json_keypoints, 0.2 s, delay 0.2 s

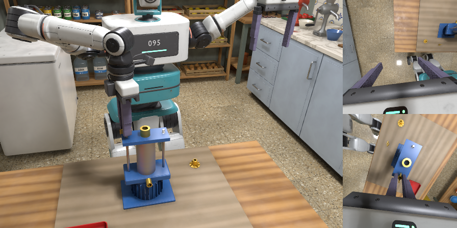R 473 -197 273, 0 0 -100, 99 10 0, 16. L 380 347 448, 0 0 -100, 0 -100 0, 128. Base. Camera 1165 -334 732, -80 32 -50, 36 93 2
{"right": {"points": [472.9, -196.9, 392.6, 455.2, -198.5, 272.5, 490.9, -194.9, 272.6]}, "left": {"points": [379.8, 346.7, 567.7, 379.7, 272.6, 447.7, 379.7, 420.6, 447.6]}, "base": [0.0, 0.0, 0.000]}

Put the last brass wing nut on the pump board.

{"right": {"points": [448.5, -186.2, 428.1, 438.7, -186.8, 308.1, 459.0, -184.9, 308.1]}, "left": {"points": [379.6, 346.6, 567.6, 379.4, 272.5, 447.7, 379.5, 420.5, 447.6]}}
